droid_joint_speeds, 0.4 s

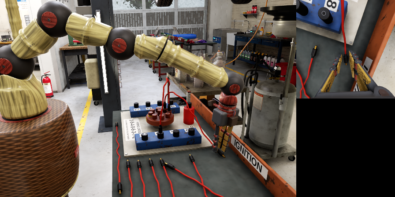R joints 4 51 50 16 7 66 57, 791 -26 36, -6 11 -99, 90 44 0, 26. Torso joints 333. Base. Camera 479 -814 548, 3 94 -34, 100 -5 -4

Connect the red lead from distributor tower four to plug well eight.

[0.00, 0.05, -0.07, 0.05, 0.02, -0.01, -0.02, 0.81, 0.000, 0.000, 0.000, 0.000]
